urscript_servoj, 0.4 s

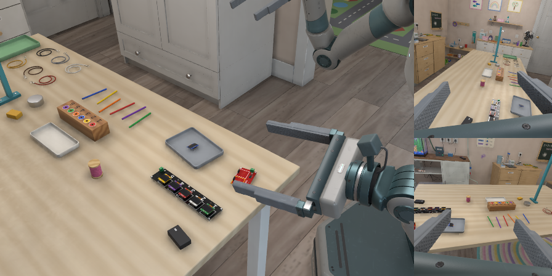R joints 29 27 16 135 -112 92 -1, 583 -252 1071, 73 61 -31, 63 -77 -3, 119. L joints -1 41 47 132 -95 69 5, 512 450 1083, 90 -42 -15, -36 -89 28, 128. Torso joints 636. Camera 502 1021 1581, 14 -77 -62, -99 -14 -4
servoj([0.5032, 0.4678, 0.2819, 2.3508, -1.9493, 1.5972, -0.0193]) # right
rq_move(18) # right
servoj([-0.0165, 0.7158, 0.8163, 2.3030, -1.6645, 1.2036, 0.0816]) # left
rq_move(0) # left
set_torso([0.636])

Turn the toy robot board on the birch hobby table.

servoj([0.5939, 0.3987, -0.0047, 2.3798, -2.2906, 1.7504, 0.3315]) # right
rq_move(44) # right
servoj([0.1806, 0.6931, 0.3924, 2.3678, -2.2706, 1.3035, 0.5188]) # left
